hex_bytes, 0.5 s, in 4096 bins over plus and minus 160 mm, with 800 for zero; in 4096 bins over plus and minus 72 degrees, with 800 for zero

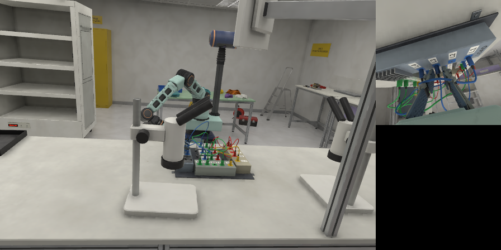R 31 521 1233, 80 59 7, -8 0 100, 24. Base. Camera 606, 2 31 95, 100 -8 0

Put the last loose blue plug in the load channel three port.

6457ED5707F9A5E7FAD307FF804801
